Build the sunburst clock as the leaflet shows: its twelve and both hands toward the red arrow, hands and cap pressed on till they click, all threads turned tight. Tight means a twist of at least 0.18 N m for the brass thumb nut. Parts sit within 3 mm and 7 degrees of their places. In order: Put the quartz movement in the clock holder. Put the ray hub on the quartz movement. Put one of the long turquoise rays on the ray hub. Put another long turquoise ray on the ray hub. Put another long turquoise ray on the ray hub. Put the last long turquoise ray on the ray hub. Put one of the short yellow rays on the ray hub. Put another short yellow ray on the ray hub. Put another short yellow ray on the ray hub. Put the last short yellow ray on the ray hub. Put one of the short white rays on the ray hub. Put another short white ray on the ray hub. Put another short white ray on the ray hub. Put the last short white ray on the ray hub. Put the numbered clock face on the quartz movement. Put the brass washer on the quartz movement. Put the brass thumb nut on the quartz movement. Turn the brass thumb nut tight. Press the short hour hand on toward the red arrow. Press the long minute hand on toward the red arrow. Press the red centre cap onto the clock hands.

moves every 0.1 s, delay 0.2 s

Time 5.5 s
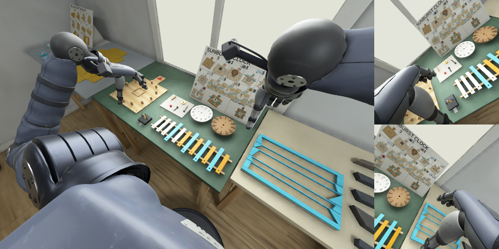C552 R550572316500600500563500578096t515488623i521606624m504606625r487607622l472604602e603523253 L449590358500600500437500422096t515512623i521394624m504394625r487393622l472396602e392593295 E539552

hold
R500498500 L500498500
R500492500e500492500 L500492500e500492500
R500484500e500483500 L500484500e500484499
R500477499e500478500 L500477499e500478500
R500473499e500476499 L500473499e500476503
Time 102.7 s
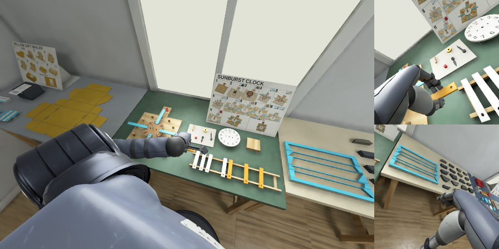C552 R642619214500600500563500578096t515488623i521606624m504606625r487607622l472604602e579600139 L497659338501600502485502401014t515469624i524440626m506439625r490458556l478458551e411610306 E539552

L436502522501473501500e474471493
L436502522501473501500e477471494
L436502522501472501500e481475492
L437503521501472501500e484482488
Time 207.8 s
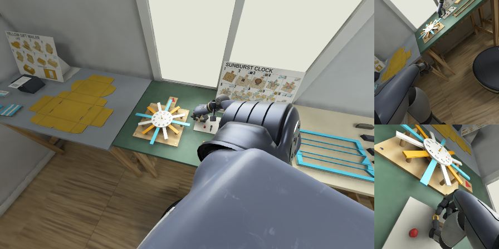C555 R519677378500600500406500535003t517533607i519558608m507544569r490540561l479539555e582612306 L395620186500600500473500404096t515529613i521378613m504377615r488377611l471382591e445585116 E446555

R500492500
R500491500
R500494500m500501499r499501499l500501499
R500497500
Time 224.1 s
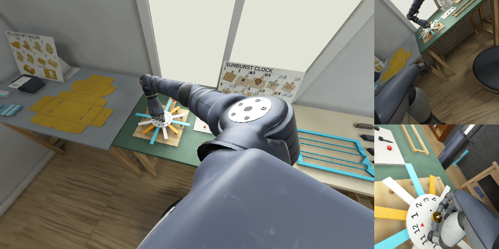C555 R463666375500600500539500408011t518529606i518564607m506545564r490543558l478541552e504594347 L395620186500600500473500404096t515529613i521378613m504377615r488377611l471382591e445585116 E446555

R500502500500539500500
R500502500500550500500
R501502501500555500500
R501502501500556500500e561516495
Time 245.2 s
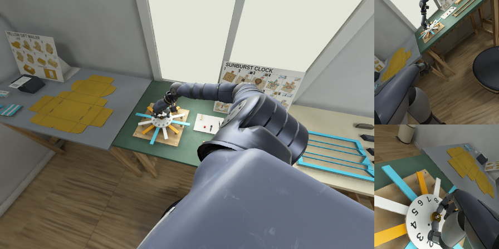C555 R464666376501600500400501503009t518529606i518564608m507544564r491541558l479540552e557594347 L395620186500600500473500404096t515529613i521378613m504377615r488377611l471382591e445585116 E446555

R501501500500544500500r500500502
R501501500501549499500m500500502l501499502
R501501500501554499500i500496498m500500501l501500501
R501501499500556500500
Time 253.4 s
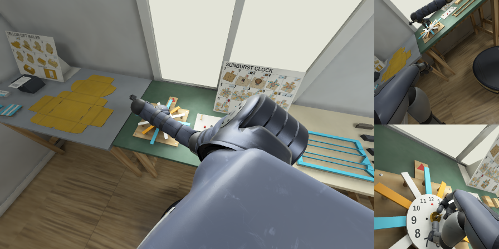C555 R465666375500600501576500565010t517529606i518564608m507544567r490542559l478541554e514627314 L395620186500600500473500404096t515529613i521378613m504377615r488377611l471382591e445585116 E446555

Rr500500499
hold
Rt501501499i500498499
Rt501500500i500499500r500500501
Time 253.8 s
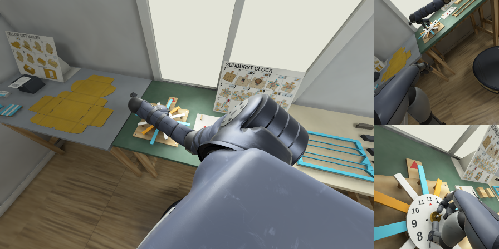C555 R464666375500600500582500558009t517529606i518564608m507544567r490542560l478541554e510626314 L395620186500600500473500404096t515529613i521378613m504377615r488377611l471382591e445585116 E446555

R500501500500497500500t500499500i500501500r500500501
R501501501500487500500t500497500i500502500
R501501501500475500500t499495501i499504500
R501501501500460500500t499495501i499504500
R501500501500450500500t499497500i499504500e556501510
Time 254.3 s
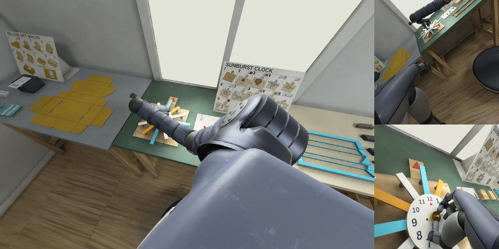C555 R464667375500600501577500564011t517529606i517565608m507544567r490542560l478541554e512626314 L395620186500600500473500404096t515529613i521378613m504377615r488377611l471382591e445585116 E446555

R501500501500445500500i500502500m500500503r500500502l500499502
R500500502499444500500m500500505r500498503l501498503
R499500501499444500500t501500500m500500505r500498503l501499504
R499499501500444501500m500500504r500499503e553470530
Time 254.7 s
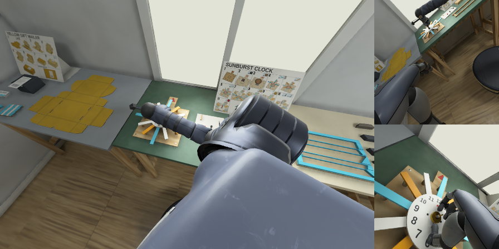C555 R465667375501600500520499598018t516524606i517570608m507544568r490541560l478540555e533627317 L395620186500600500473500404096t515529613i521378613m504377615r488377611l471382591e445585116 E446555

R499499501500444501500l500500502
R500499501499445501500r500500502
R500499501499451501500r500500502
R499498502499457501500
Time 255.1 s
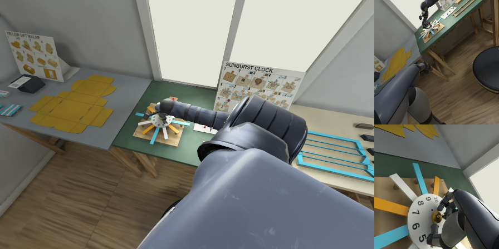C555 R464667375501600500442500582018t517524606i517570608m507544573r490540564l479539559e554615329 L395620186500600500473500404096t515529613i521378613m504377615r488377611l471382591e445585116 E446555

R498499502499460501500
R499499502500461501500e492470525
R500499502500462501500e486478521
R500498503500461500500
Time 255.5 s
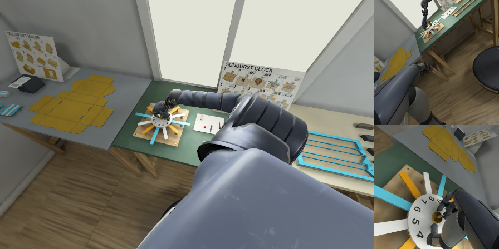C555 R464667375502600500404501528018t517524606i517570608m507544574r490540566l478539559e559600342 L395620186500600500473500404096t515529613i521378613m504377615r488377611l471382591e445585116 E446555

R499499501499457500500
R498499500499454501500
R498499499499450500500
R498500499500446500500
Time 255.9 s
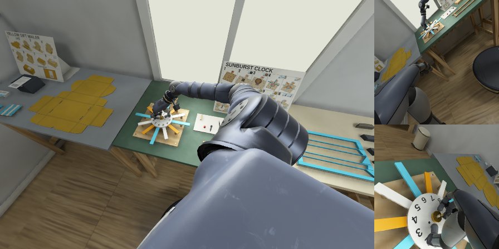C555 R464667376501600501404501470018t517524606i517570608m507544574r490540566l478539559e551596348 L395620186500600500473500404096t515529613i521378613m504377615r488377611l471382591e445585116 E446555

R498500499500444499500
R499500498500444499500
R500499498500444499500
R501499499500446498500
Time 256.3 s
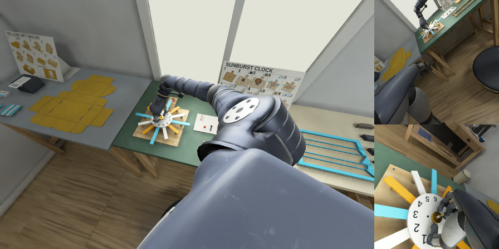C555 R463667375499600500452500413018t517524606i517570608m507544574r490540566l478539559e529597350 L395620186500600500473500404096t515529613i521378613m504377615r488377611l471382591e445585116 E446555

R501498500501455498500
R501499500501467499500
R501500501501482499500
hold
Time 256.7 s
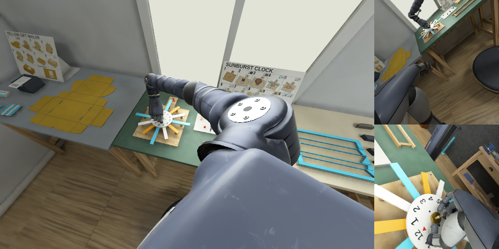C555 R463667375499600500524500403018t517524606i517570608m507544574r490540566l478539559e507593349 L395620186500600500473500404096t515529613i521378613m504377615r488377611l471382591e445585116 E446555

R500499501500499499500
hold
R500500500
Rt500504500i500496500
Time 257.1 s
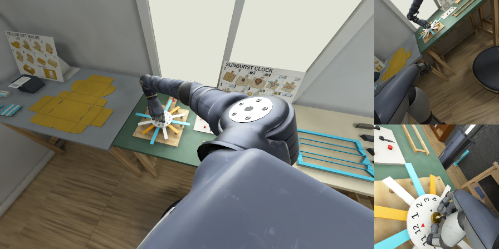C555 R463667375500600500540500408018t517524606i517570608m507544574r490540566l478539559e504592348 L395620186500600500473500404096t515529613i521378613m504377615r488377611l471382591e445585116 E446555

Rt500505500i500495500
R500500499500501500500i500495500
hold
R500500500500503500500t500499500i501498499
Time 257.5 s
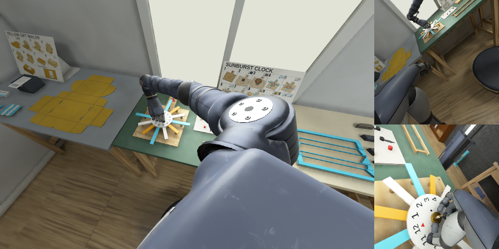C555 R464667375500600500540500408014t517526606i517567608m507544574r490540566l478539559e504592348 L395620186500600500473500404096t515529613i521378613m504377615r488377611l471382591e445585116 E446555

R500500500500511500500t501507496i502491495m500500498r500501498l500500499
R500500500500522500500t501515493i503484491m500500497r500500497l501500497e515501505
R500500501500534500500t502517492i503484491m500500497
R500500502500544501500t501516493i503484492m500500497r500500497l501501497
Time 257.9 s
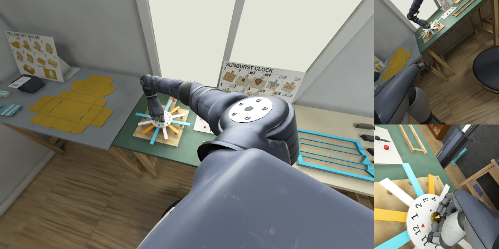C555 R463667375501600500533500406011t517528606i518564607m507544573r490540566l478539559e505593348 L395620186500600500473500404096t515529613i521378613m504377615r488377611l471382591e445585116 E446555

R500500502500549501500t501514494i503485493m500500497r500500497l501501497
R501501501500550500500t500512495i502487494m500500497r500500497
R501501501500551500500t500509496i502489495m500500497r500500497l500500498e558506498
R501501501500551501500t499507497i501491497m500500497r500500497l500500498
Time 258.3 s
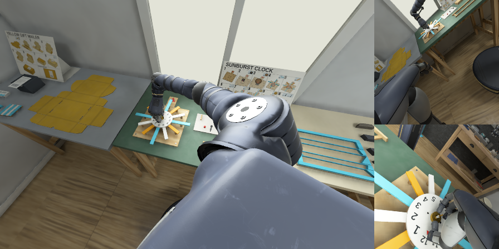C555 R463667375500600500475500403010t518529606i518564608m507544569r490540562l479540555e520596350 L395620186500600500473500404096t515529613i521378613m504377615r488377611l471382591e445585116 E446555

R502501501501550501500t499505497i501493497m500500497l500500498
R501501501501549501500t499504498i501494498m500500497r500501498l500501498
R501501501500546501500t500503498i501495498m500501498
R501501501500541501500t500502499i501496499r499502499
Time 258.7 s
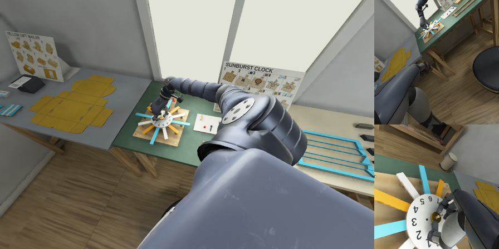C555 R463667376501600500416501445010t518529607i518564608m507544565r491540558l479540553e543597349 L395620186500600500473500404096t515529613i521378613m504377615r488377611l471382591e445585116 E446555

R501501500500539500500t499501499i500497499m500500501r499502500l500500501e523498493
R500501499500538501500t499500499m500499503r499501502l500500502e517514484
R500501499500538501500m500499504r500500503l500500503e511528475
R501501500500534500500m500500504r500499503l501499503
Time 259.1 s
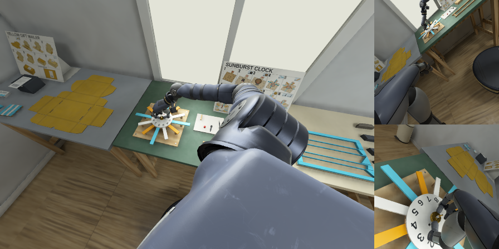C555 R464667376501600500400501505010t518529607i518564608m507545564r490542557l479541552e557595347 L395620186500600500473500404096t515529613i521378613m504377615r488377611l471382591e445585116 E446555

R501501500500529500500t501502499i501496498
R500501500501518500500t501504499i501495498m500500499r500500499l501500500
R500500500500508500500m500500497r500501497l500501498
hold
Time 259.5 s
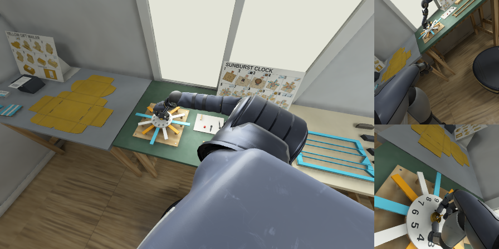C555 R464667376500600500414500551011t517528606i518564608m507544568r490541561l479540555e560605338 L395620186500600500473500404096t515529613i521378613m504377615r488377611l471382591e445585116 E446555

Rt500503499m500501497l500501498
R500501500t500502499i501496498m500500499
Rt500501499i500497499
Rt500502498i500496498m500499502r500500501l500499501
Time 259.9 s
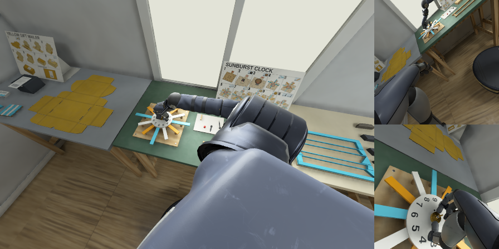C555 R464667376500600500418500557010t517529607i518564608m507545565r490542558l478541553e559606336 L395620186500600500473500404096t515529613i521378613m504377615r488377611l471382591e445585116 E446555

R500501500500508500500t501509496i502489495m500500503r500499502l500499502
R500501500500520500500t502518491i504482489m500500502
R501501499500534500500t502525486i505476484m500501499r500500499l501500500
R501501499500545499500m500500497r500501498l501501498
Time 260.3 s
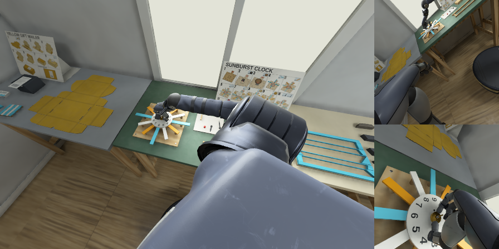C555 R464667376500600500423500563010t518529606i518564608m507544567r490541559l478540554e559607335 L395620186500600500473500404096t515529613i521378613m504377615r488377611l471382591e445585116 E446555

R500501499500551499500t502525486i506475484
R500501499501553500500m500500498r500501498l500501498
R500501499501553500500
R500501499500553499500
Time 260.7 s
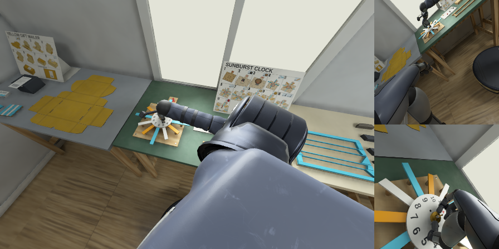C555 R465667375500600500477500597010t518529607i517564608m507544564r490542558l479541552e549621324 L395620186500600500473500404096t515529613i521378613m504377615r488377611l471382591e445585116 E446555

R499501499500553499500
R499501499500553499500e441500491
R499501499500545499500
R499501499500533499500
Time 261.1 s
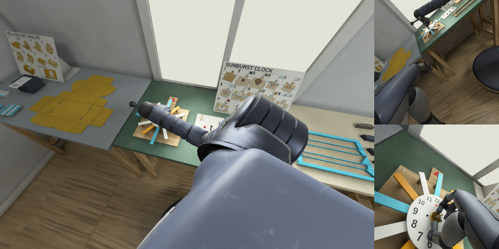C555 R465667375500600500551500586010t519529607i518563609m507544564r490543557l478542551e525628314 L395620186500600500473500404096t515529613i521378613m504377615r488377611l471382591e445585116 E446555

R499501499500519500500
R499501499500508500500
hold
hold
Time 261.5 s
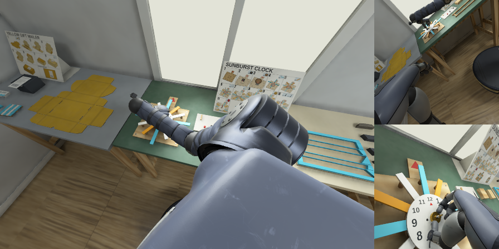C555 R465666374500600501581500559010t518529607i517564609m507544564r490543557l478542551e510626313 L395620186500600500473500404096t515529613i521378613m504377615r488377611l471382591e445585116 E446555

R500501500t501522488i505478485m500501499r500501499
R500501500499498500500t500510496i502490495m500500499r500500499
R500501500499488500500t500499500i500501500m500499500r500499500
R500501500500476500500t500498500i500502500m500499501r500500501
R500501501500461500500t500496501i500503500e543505505
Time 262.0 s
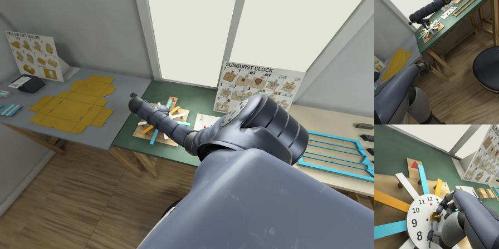C555 R465666374500600500580500560010t518529607i517564609m507545563r490543556l478542551e510626313 L395620186500600500473500404096t515529613i521378613m504377615r488377611l471382591e445585116 E446555

R501501502500450500500t499495502i499504500
R501500502500444500500t499496500i499506499m500500504r500498503l500499503
R500500501500443500500t499498499i500504499m500500506r500498504e563488519
R500499502500443500500i500501499m500499507r500499503l501497504
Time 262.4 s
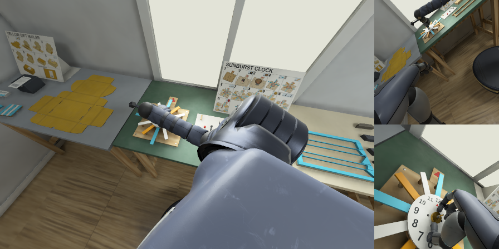C555 R465667375501600500531500595016t518525608i517568609m507544564r490543557l478542551e526628315 L395620186500600500473500404096t515529613i521378613m504377615r488377611l471382591e445585116 E446555

R500499502499443501500m500500506r500498503l501499505
R499499501499443501500m499500504r500498503
R499499501499445501500m499500503r500498503
R499499501500454501500r500500502l500500502
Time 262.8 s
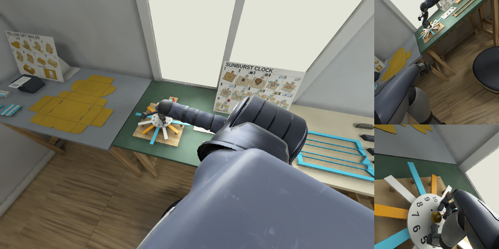C555 R464667375501600500451501587018t517524607i517570608m507543572r490540562l479539557e550620325 L395620186500600500473500404096t515529613i521378613m504377615r488377611l471382591e445585116 E446555

R500498503500467502500m500500501
R500499502500483501500r500501501
R500499502500494501500r500501501
hold
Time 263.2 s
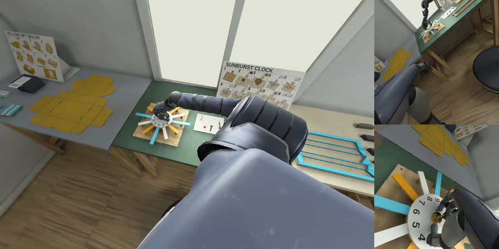C555 R464667375501600501410500544018t517524607i517570608m506543574r491539564l479539559e559605337 L395620186500600500473500404096t515529613i521378613m504377615r488377611l471382591e445585116 E446555

Rr499501501
Rt500504500i501496500
R500500500499501500500t500505500i501495500
R500500500i501495500
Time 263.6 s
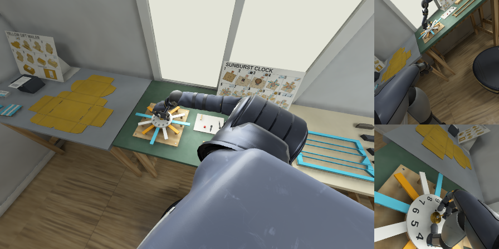C555 R464667376500600501409500542018t517524607i517570608m506543574r490540565l479539559e560604339 L395620186500600500473500404096t515529613i521378613m504377615r488377611l471382591e445585116 E446555

R500500500500501500500i500495500
Rt500497500i500497500
R500500500500501500500t500507496i501491495m500500499r500500499l500500499
Rt501517492i503483490m500500497r500500497l500500497
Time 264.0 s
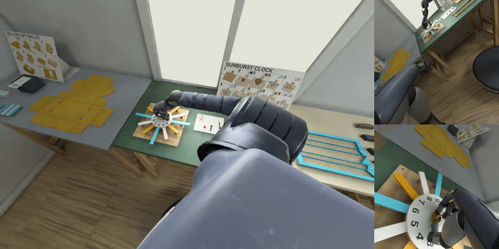C555 R464667376500600500410500543012t517527607i518565608m506543574r490540566l479539560e560604338 L395620186500600500473500404096t515529613i521378613m504377615r488377611l471382591e445585116 E446555

R500500500500501500500t502519491i504482489l501500497
R500499500500503500500t502514494i503487493m500500497r500500497
R500499500500510500500i503486493m500500497r500500497l501501498
R500500500500517500500t502514494i503485493m500500497l501500498
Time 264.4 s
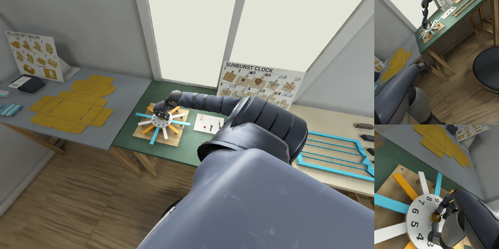C555 R464667376500600500411500545010t517528606i518563608m506543571r490540563l479539557e560604338 L395620186500600500473500404096t515529613i521378613m504377615r488377611l471382591e445585116 E446555

R500500500500521500500t502516493i502484492m500500497r500500497l500500498
R500500500500520500500t504518491i503482489m500500497r500501497l500500498
R500500500500513500500t505521489i504480488m500500497l500500498
R500500500t506523487i505478486m500500497r500501497l500501498
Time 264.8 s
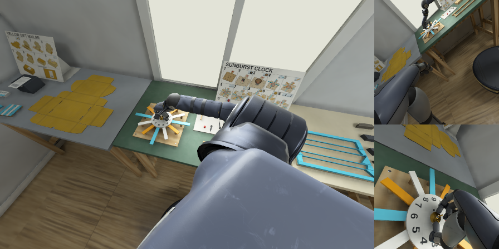C555 R464667376500600500424501565009t515529607i518563608m506543568r490540560l479540555e558609334 L395620186500600500473500404096t515529613i521378613m504377615r488377611l471382591e445585116 E446555

Rt506525485i505477484m500500497r500501498l500501498
Rm500501498
R500500500501502500500r500501499l500501499
R500500500500507500500
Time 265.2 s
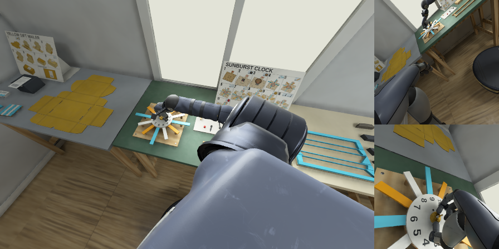C555 R464667376500600500429501571009t515529607i518563608m506544564r490541557l478541552e557612332 L395620186500600500473500404096t515529613i521378613m504377615r488377611l471382591e445585116 E446555

R499500500500513500500
R499500500500516500500
R499500499500516500500
R499500500500511500500
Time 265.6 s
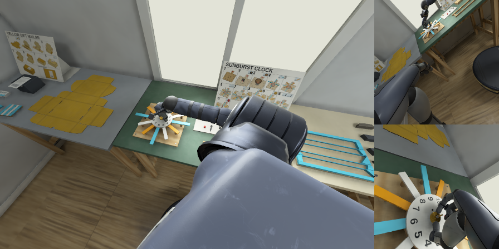C555 R464667376501600500439500579009t515529607i519563608m506544563r490542556l478542551e556614330 L395620186500600500473500404096t515529613i521378613m504377615r488377611l471382591e445585116 E446555

hold
hold
R499501500500507500500e496503497
R499501500500514500500
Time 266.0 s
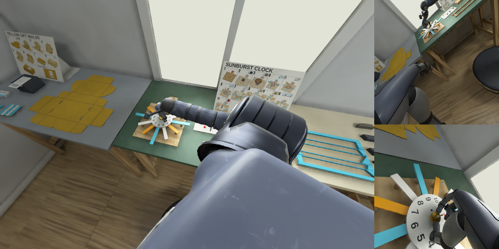C555 R465667376501600500449501586009t514530607i519563608m506544563r490542556l478542551e553617327 L395620186500600500473500404096t515529613i521378613m504377615r488377611l471382591e445585116 E446555

R499501499500517500500
R499501499501516500500
R499500500500510500500t508524484m500501499r500501499
R499500500500504500500
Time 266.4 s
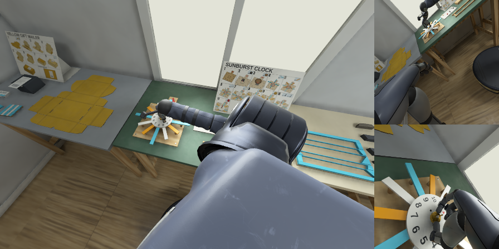C555 R465667375500600500465500594009t514530607i519563608m506544563r490542556l478542551e550620325 L395620186500600500473500404096t515529613i521378613m504377615r488377611l471382591e445585116 E446555

hold
hold
R499501500500507500500
R499501500500514500500
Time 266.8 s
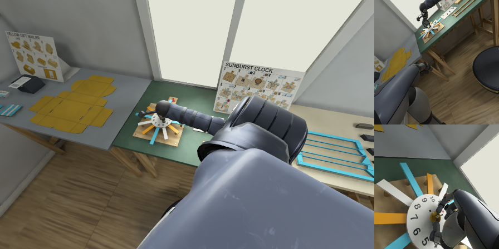C555 R465667375500600500471500596009t515530607i519563608m506545562r490543556l478542551e547622323 L395620186500600500473500404096t515529613i521378613m504377615r488377611l471382591e445585116 E446555

R499501499500517500500
R499501499500516500500
R499501500500511500500
Rt509524484i504476484
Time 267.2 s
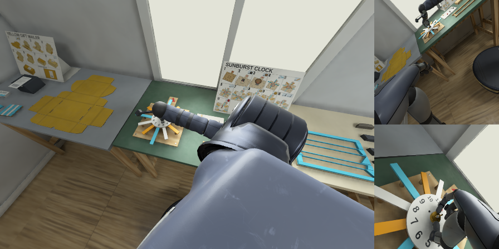C555 R465667375500600500488500599009t514530607i519563608m506545562r490543556l478542551e544624321 L395620186500600500473500404096t515529613i521378613m504377615r488377611l471382591e445585116 E446555

hold
hold
R499501500500507500500
R499501500500514500500
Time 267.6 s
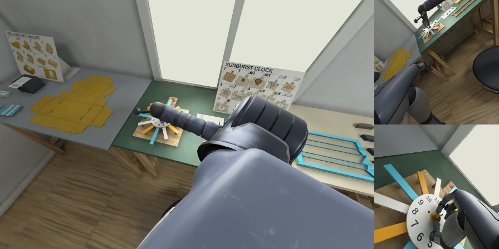C555 R465667375500600500495500600009t515530607i519563609m506545562r490543556l478542551e541625319 L395620186500600500473500404096t515529613i521378613m504377615r488377611l471382591e445585116 E446555

R499501500500517500500
R499501499500516500500
R499501500500511500500
hold
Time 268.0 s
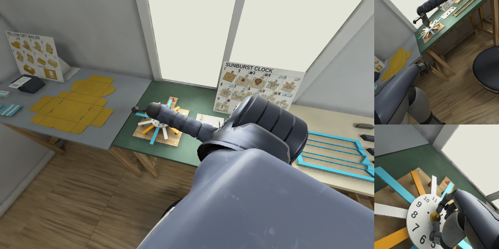C555 R465667375500600500512500599009t515530607i519563609m506545562r490543556l478542551e536627317 L395620186500600500473500404096t515529613i521378613m504377615r488377611l471382591e445585116 E446555

hold
R499501500500508500500e492500501
R499501500500515500500t510525484
R499501500500517500500
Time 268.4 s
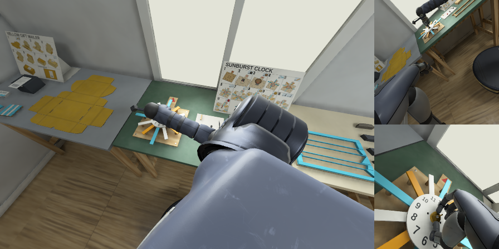C555 R465667375500600500519500598009t515530607i519563609m506545562r490543556l478542551e533627316 L395620186500600500473500404096t515529613i521378613m504377615r488377611l471382591e445585116 E446555

R499501500500516500500
R499501500500511500500
hold
R499501500
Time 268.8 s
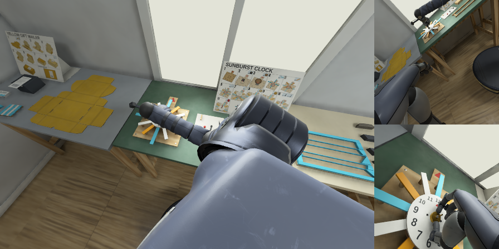C555 R465667375500600500540500592009t515530607i519563609m506545562r490543556l478542551e527628315 L395620186500600500473500404096t515529613i521378613m504377615r488377611l471382591e445585116 E446555

hold
R499501500500503499500
R499501500500508500500
R499501500500514500500
R499501500500517500500
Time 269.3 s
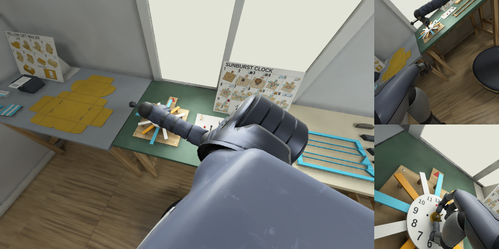C555 R465667375500600500542500591009t515530607i519563609m506545562r490543556l478542551e525628315 L395620186500600500473500404096t515529613i521378613m504377615r488377611l471382591e445585116 E446555

R499501500499517500500
R499501500499512500500
Rt511525483i504477485
R500501499
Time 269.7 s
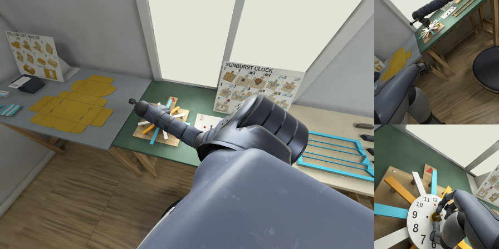C555 R464667375500600500559500580009t514530607i519563609m506545562r490543556l478542551e519628314 L395620186500600500473500404096t515529613i521378613m504377615r488377611l471382591e445585116 E446555

hold
R500501499500502500500
R500501499500508500500
R500501499500515500500
